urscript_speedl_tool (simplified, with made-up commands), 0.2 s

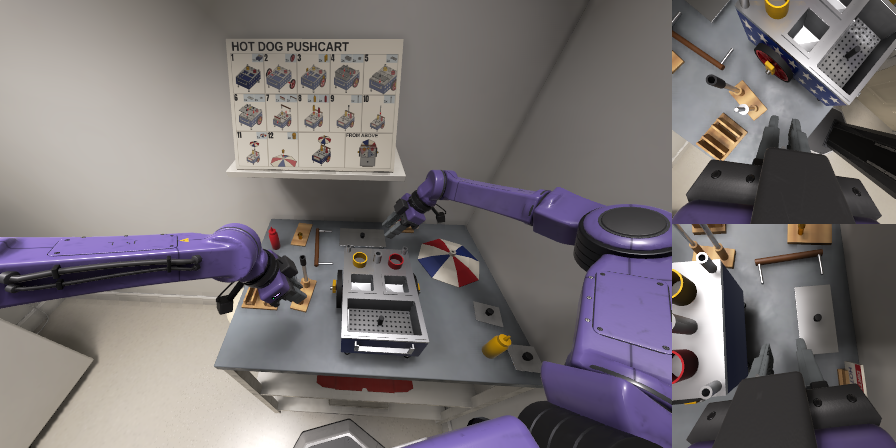R 172 511 522, -51 86 7, -3 -10 99, 35. L -89 465 268, 37 91 18, 44 0 -90, 17. Base. Head -12 43. Camera 657, 0 68 73, 100 0 0

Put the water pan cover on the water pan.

right: speedl(in_tool([0.032, 0.137, 0.184, -0.47, 0.10, 1.04]), a=5)
right: rq_move(161)
left: speedl(in_tool([-0.166, -0.146, -0.098, 0.00, 0.00, 0.00]), a=5)
left: rq_move(209)
set_base([0.000, 0.000, 0.00])
set_head([0.00, 0.00])
